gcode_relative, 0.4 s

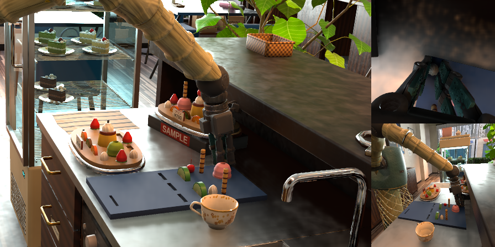R 920 -163 39, 24 5 -97, 18 -98 0, 18. Base. Camera 466 -1686 657, 21 93 -31, 98 -19 8

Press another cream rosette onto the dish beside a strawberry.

G91 G1 X-26.7 Y18.0 Z19.0 A-0.1 B0.0 C-1.5 S8.5
